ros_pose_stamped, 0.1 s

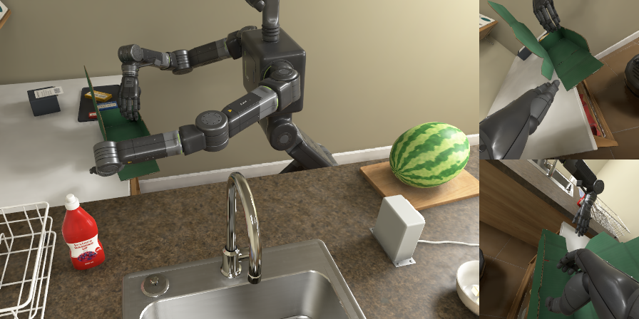R 528 -56 958, 0 -2 -100, 22 97 -2, 60, tips 15 9 124, 21 84 125, 4 84 125, -12 85 122, -27 87 109. L 620 319 891, 0 2 -100, -22 97 2, 30, tips 56 -104 75, 27 -143 97, 4 -153 102, -18 -145 97, -40 -123 85. Base. Camera 489 1384 1740, -21 -78 -59, -97 25 2
right_pose: {position: {x: 0.5285, y: -0.0565, z: 0.9575}, orientation: {x: -0.111, y: -0.994, z: 0.012, w: 0.001}}
right_gripper: {position: 0.0597}
right_thumb: {thumb_x: 0.0154, thumb_y: 0.0095, thumb_z: 0.1242}
right_index: {index_x: 0.0208, index_y: 0.0841, index_z: 0.1254}
right_middle: {middle_x: 0.0039, middle_y: 0.0842, middle_z: 0.1250}
right_ring: {ring_x: -0.0123, ring_y: 0.0850, ring_z: 0.1217}
right_little: {little_x: -0.0272, little_y: 0.0865, little_z: 0.1095}
left_pose: {position: {x: 0.6197, y: 0.3193, z: 0.8912}, orientation: {x: -0.113, y: 0.994, z: 0.010, w: 0.003}}
left_gripper: {position: 0.0299}
left_thumb: {thumb_x: 0.0557, thumb_y: -0.1036, thumb_z: 0.0745}
left_index: {index_x: 0.0265, index_y: -0.1434, index_z: 0.0972}
left_middle: {middle_x: 0.0039, middle_y: -0.1535, middle_z: 0.1019}
left_ring: {ring_x: -0.0178, ring_y: -0.1450, ring_z: 0.0972}
left_little: {little_x: -0.0397, little_y: -0.1229, little_z: 0.0851}
base: {forward: 0.0000, left: 0.0000, turn_left: 0.000}

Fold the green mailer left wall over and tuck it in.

right_pose: {position: {x: 0.5293, y: -0.0565, z: 0.9571}, orientation: {x: -0.111, y: -0.994, z: 0.012, w: 0.001}}
right_gripper: {position: 0.0599}
right_thumb: {thumb_x: 0.0155, thumb_y: 0.0095, thumb_z: 0.1242}
right_index: {index_x: 0.0208, index_y: 0.0850, index_z: 0.1253}
right_middle: {middle_x: 0.0040, middle_y: 0.0845, middle_z: 0.1250}
right_ring: {ring_x: -0.0122, ring_y: 0.0852, ring_z: 0.1215}
right_little: {little_x: -0.0276, little_y: 0.0863, little_z: 0.1095}
left_pose: {position: {x: 0.6204, y: 0.3191, z: 0.8907}, orientation: {x: -0.113, y: 0.994, z: 0.010, w: 0.003}}
left_gripper: {position: 0.0297}
left_thumb: {thumb_x: 0.0564, thumb_y: -0.1035, thumb_z: 0.0745}
left_index: {index_x: 0.0264, index_y: -0.1429, index_z: 0.0967}
left_ring: {ring_x: -0.0180, ring_y: -0.1447, ring_z: 0.0974}
left_little: {little_x: -0.0400, little_y: -0.1230, little_z: 0.0851}
base: {forward: 0.0050, left: -0.0019, turn_left: 0.000}
